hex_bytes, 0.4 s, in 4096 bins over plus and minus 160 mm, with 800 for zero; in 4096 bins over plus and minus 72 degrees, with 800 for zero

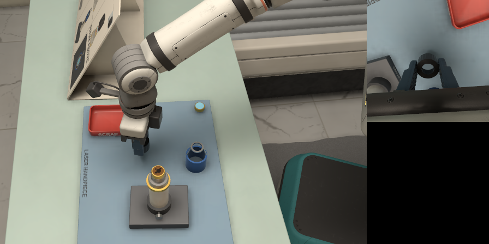R -69 808 563, 0 100 0, 17 0 98, 35. Camera 880, 2 79 61, 100 -3 0

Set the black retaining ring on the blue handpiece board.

81D81988F800800800FF0
